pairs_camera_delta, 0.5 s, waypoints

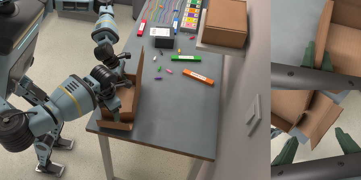R -98 84 1006, 4 59 80, 59 64 -50, 79. L -39 -46 1291, 51 62 60, -15 75 -65, 9. Base. Camera 1760, 0 -66 -75

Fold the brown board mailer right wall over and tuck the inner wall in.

R: position x=-1 y=+58 z=-30 rotation rx=+5.9 ry=+22.1 rz=+29.2 grip=-31 | L: position x=+3 y=+4 z=+6 rotation rx=+0.0 ry=+1.6 rz=-1.0 grip=-9 | base forward=+0 left=+0 turn_left=+0.0
